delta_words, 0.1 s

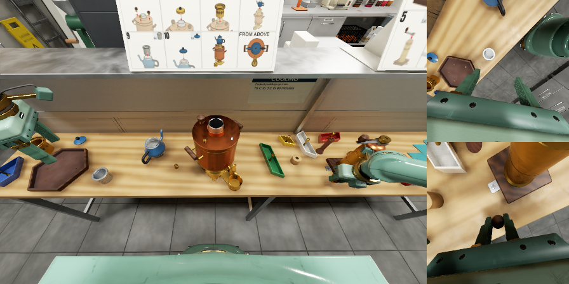R 514 562 245, 7 97 23, 97 -1 -25, 25. L -449 319 230, 0 100 -1, 50 -1 -86, 75. Base. Head 0 52. Camera 602, 0 78 62, 100 0 0

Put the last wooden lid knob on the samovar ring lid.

R left 21 up 26 away 2 ccw 5 close 24 L right 0 tipaway 0 B500500500
